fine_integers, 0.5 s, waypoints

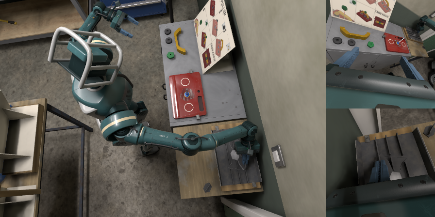R 536 -571 65, -26 -62 -74, -95 31 8, 3. L 293 331 249, 62 -59 -52, -53 -80 28, 110. Base. Camera 224 -544 1269, 3 33 -94, 91 -39 -11
53640,-57070,6467,14733,-19709,4804,265,29340,33061,24939,23111,-5030,11450,11000,0,0,0

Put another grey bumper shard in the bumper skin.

53640,-57070,4467,14739,-19651,4786,0,29364,33071,24927,23108,-5029,11448,11000,0,-73,-5
